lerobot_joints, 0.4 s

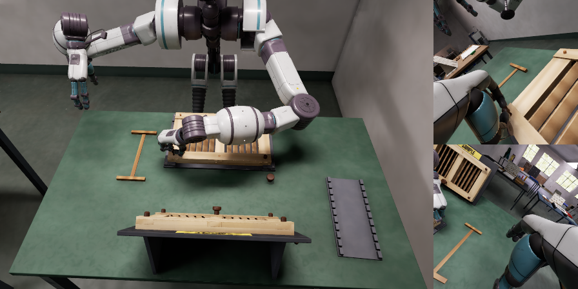R joints 32 69 37 134 77 -100 30, 501 -459 279, 0 0 -100, 100 0 0, 119, tips 21 -14 152, 30 130 154, 6 130 155. L joints 103 24 -76 100 99 -67 -40, 613 -143 58, -2 -4 -100, 33 94 -5, 3, tips 24 -41 133, 27 -71 135, 9 -56 78. Torso joints 378. Base. Camera 1401 80 1055, -64 -3 -76, -4 100 0
{"right_j1.pos": 31.9, "right_j2.pos": 69.4, "right_j3.pos": 37.0, "right_j4.pos": 133.6, "right_j5.pos": 76.9, "right_j6.pos": -100.4, "right_j7.pos": 29.8, "right_grip.pos": 100, "right_thumb_x.pos": 21.3, "right_thumb_y.pos": -13.5, "right_thumb_z.pos": 151.9, "right_index_x.pos": 29.9, "right_index_y.pos": 129.6, "right_index_z.pos": 153.6, "right_middle_x.pos": 5.8, "right_middle_y.pos": 130.3, "right_middle_z.pos": 154.5, "left_j1.pos": 102.7, "left_j2.pos": 24.3, "left_j3.pos": -76.1, "left_j4.pos": 100.3, "left_j5.pos": 98.7, "left_j6.pos": -67.2, "left_j7.pos": -39.9, "left_grip.pos": 2, "left_thumb_x.pos": 24.3, "left_thumb_y.pos": -40.6, "left_thumb_z.pos": 132.6, "left_index_x.pos": 27.2, "left_index_y.pos": -71.4, "left_index_z.pos": 135.0, "left_middle_x.pos": 8.7, "left_middle_y.pos": -55.9, "left_middle_z.pos": 78.5, "t1.pos": 378.0, "forward.pos": 0.0, "left.pos": 0.0, "turn_left.pos": 0.0}

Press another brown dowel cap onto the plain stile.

{"right_j1.pos": 31.9, "right_j2.pos": 69.4, "right_j3.pos": 37.0, "right_j4.pos": 133.6, "right_j5.pos": 76.9, "right_j6.pos": -100.4, "right_j7.pos": 29.8, "right_grip.pos": 100, "right_thumb_x.pos": 21.3, "right_thumb_y.pos": -13.4, "right_thumb_z.pos": 152.0, "right_index_x.pos": 30.0, "right_index_y.pos": 129.5, "right_index_z.pos": 153.6, "right_middle_x.pos": 5.7, "right_middle_y.pos": 130.2, "right_middle_z.pos": 154.5, "left_j1.pos": 101.9, "left_j2.pos": 24.2, "left_j3.pos": -76.3, "left_j4.pos": 100.0, "left_j5.pos": 98.1, "left_j6.pos": -66.8, "left_j7.pos": -40.4, "left_grip.pos": 0, "left_thumb_x.pos": 25.1, "left_thumb_y.pos": -45.9, "left_thumb_z.pos": 130.1, "left_index_x.pos": 28.2, "left_index_y.pos": -65.8, "left_index_z.pos": 132.7, "left_middle_x.pos": 8.8, "left_middle_y.pos": -55.3, "left_middle_z.pos": 79.0, "t1.pos": 378.0, "forward.pos": -0.1, "left.pos": 0.0, "turn_left.pos": 0.0}
